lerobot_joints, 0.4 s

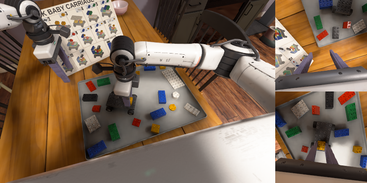R joints 67 21 -80 102 -110 96 11, 405 -43 814, 0 0 -100, 92 -39 0, 30. L joints 95 26 -107 65 -79 78 -58, 583 196 862, 0 0 -100, -100 9 0, 74. Torso joints 334. Base. Head -14 57. Camera 138 -17 1290, 53 -13 -84, -24 -97 0
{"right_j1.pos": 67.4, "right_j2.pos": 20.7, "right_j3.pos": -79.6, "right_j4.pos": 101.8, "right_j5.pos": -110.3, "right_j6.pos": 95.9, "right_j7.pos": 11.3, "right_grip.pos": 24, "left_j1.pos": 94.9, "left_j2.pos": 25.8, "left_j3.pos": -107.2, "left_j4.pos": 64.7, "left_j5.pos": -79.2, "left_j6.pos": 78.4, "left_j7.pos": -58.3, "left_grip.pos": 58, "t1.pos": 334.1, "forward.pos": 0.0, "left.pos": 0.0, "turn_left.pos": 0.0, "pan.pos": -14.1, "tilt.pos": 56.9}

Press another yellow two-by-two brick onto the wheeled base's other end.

{"right_j1.pos": 67.6, "right_j2.pos": 20.7, "right_j3.pos": -79.4, "right_j4.pos": 102.0, "right_j5.pos": -110.0, "right_j6.pos": 96.2, "right_j7.pos": 11.4, "right_grip.pos": 34, "left_j1.pos": 94.9, "left_j2.pos": 25.8, "left_j3.pos": -107.2, "left_j4.pos": 64.7, "left_j5.pos": -79.2, "left_j6.pos": 78.4, "left_j7.pos": -58.3, "left_grip.pos": 58, "t1.pos": 334.1, "forward.pos": -0.1, "left.pos": 0.0, "turn_left.pos": 0.0, "pan.pos": -14.1, "tilt.pos": 56.9}
